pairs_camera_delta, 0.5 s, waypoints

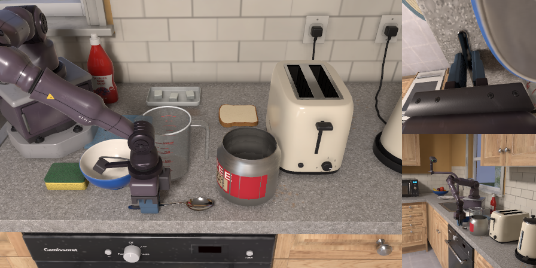R -111 153 796, 1 81 59, 2 -59 81, 14. Camera 603, -1 -81 -59

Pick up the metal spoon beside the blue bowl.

position x=+15 y=+0 z=-1 rotation rx=+0.0 ry=+0.0 rz=+0.0 grip=-13
